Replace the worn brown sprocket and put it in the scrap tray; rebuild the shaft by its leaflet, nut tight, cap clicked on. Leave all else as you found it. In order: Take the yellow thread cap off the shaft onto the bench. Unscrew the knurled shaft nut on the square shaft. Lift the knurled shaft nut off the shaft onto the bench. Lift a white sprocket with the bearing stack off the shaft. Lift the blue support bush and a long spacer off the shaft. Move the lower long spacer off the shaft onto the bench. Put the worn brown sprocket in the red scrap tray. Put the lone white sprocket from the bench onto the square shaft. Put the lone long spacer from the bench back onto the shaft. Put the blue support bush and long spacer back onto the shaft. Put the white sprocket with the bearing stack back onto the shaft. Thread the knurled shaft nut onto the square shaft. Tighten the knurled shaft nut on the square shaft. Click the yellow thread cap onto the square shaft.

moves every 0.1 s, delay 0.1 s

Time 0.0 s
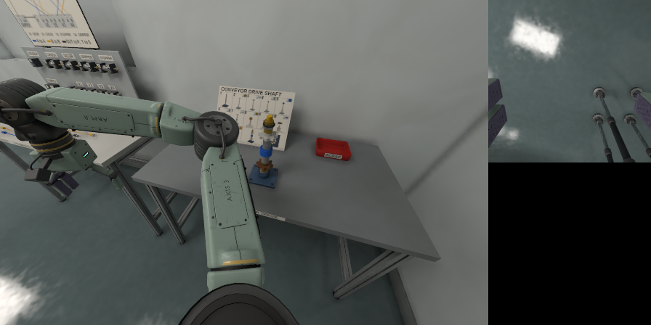C540 R394587323500600500600500507120e481549328

hold
R500497500
R500491500e500491500
R500483500e500482500
R500476500e500477500
R500473500e499476499
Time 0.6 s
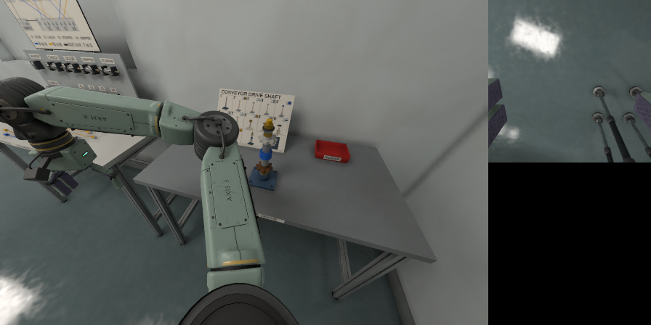C540 R394587323500600500600500507120e481548328

R500475500e499477499
R500479500e500479500
R500480500e500479500
R500483500e500481501
R500490500e501486501
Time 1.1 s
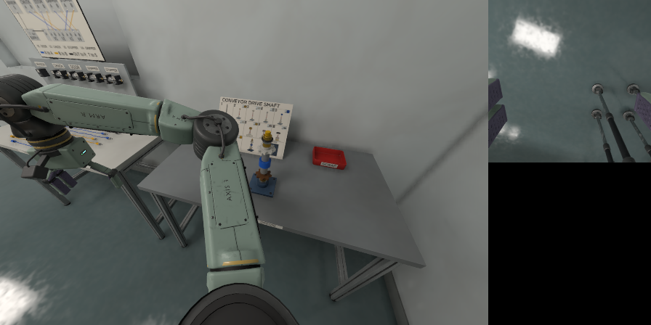C540 R394585323500600500600500507120e481549327

hold
hold
hold
hold
hold
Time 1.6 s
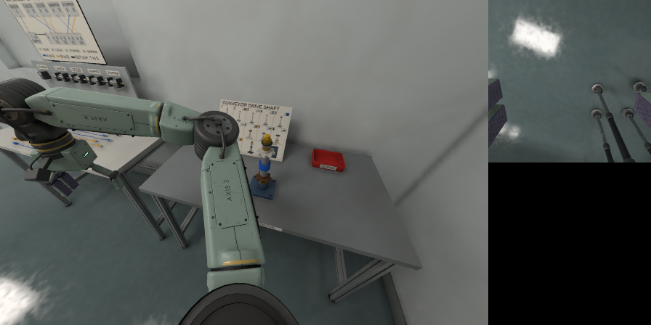C540 R394587323500600500600500507120e482548328

R500499500 B503497500
B510490500
B520481500
B526474500
B526474501
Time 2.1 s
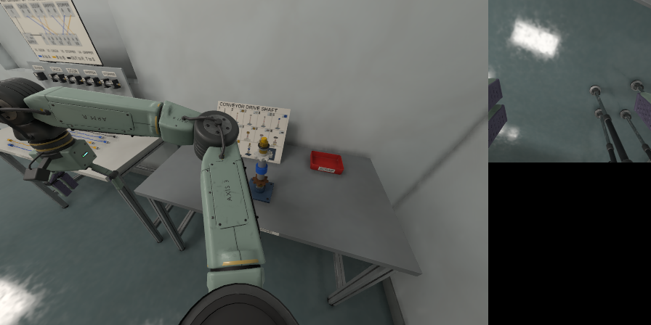C540 R394587323500600500600500507120e482548328

B520480501
B511490500
hold
hold
hold
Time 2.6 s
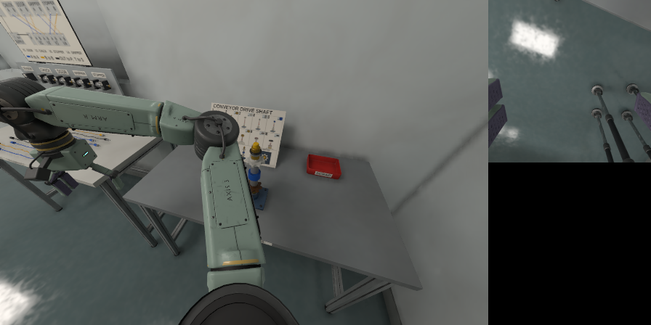C540 R394587323500600500600500507120e482548328

hold
hold
hold
R506497502500502500500
R513494505500504500500
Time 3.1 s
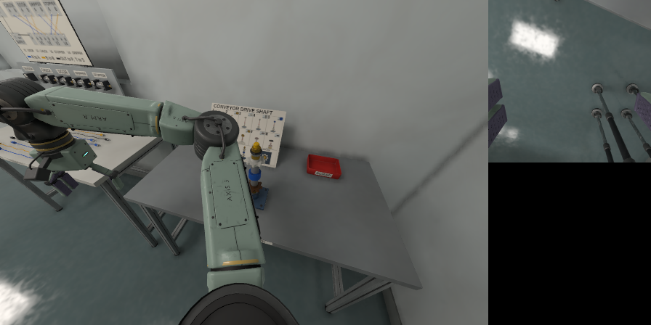C540 R394587323500600500600500507120e482548328

R523490508500507500500
R532487512500510500500
R541484516500514500500
R546484517500517500500
R547485517499518500500
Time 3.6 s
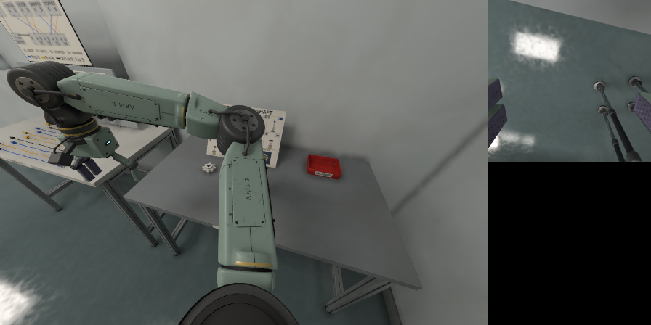C540 R411580329500600500599501488120e495545328

R547487518499519499460
R546489517500520499460
R544490516500520499460
R540491515500519500460
R539491515500519500460
